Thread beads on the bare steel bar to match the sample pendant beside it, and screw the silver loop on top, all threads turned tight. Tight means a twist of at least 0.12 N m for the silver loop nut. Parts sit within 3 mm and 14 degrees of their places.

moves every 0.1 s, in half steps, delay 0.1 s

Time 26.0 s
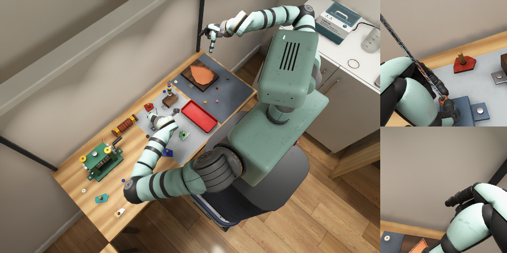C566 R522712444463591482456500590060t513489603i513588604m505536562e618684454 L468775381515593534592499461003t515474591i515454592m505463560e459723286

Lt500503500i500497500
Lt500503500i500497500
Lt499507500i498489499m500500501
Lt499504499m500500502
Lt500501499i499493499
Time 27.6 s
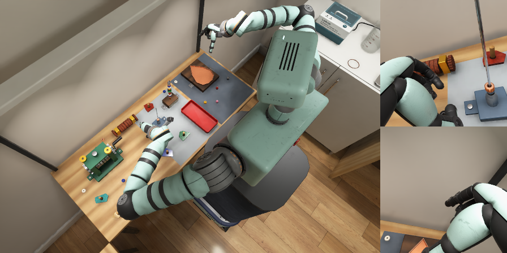C566 R521712444463591482456500590060t513489603i513588604m505536562e618684454 L459770362512593536595500469016t514481591i514440592m505464562e458711266

L457504407498484500500
L459504407498484500500e512438439
L459502407500486502500e514434445
L459504407500486502500e516438451
L459504407500484500500
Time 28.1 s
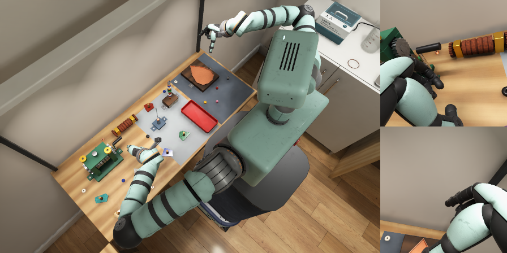C566 R521712444463591482456500590060t513489603i513588604m505536562e618684454 L447771336507593537598500483016t514481591i514440592m505464562e462694249

L457502407500484500500
L457502407500484500500
L459504411500484500500
L464510418498486502500
L476522448498492502500
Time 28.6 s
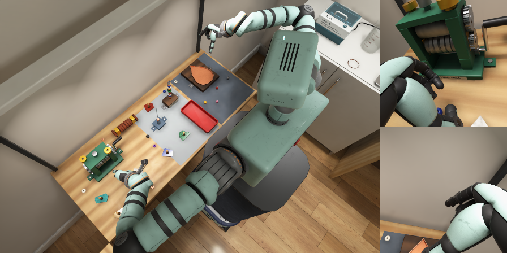C566 R521712444463591482456500590060t513489603i513588604m505536562e618684454 L435773311501592538600499497017t514481591i514440592m505464562e467680241

L490532477500496500500
L498522494
L502506500
hold
L502496500
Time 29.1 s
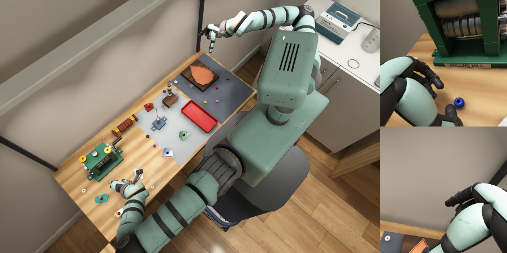C566 R521712444463591482456500590060t513489603i513588604m505536562e618684454 L433779306500593538600500500017t514481591i514440592m505464562e468684241

L502498500
L498508504
L497520510e495526508
L499526512498500502500
L499526510
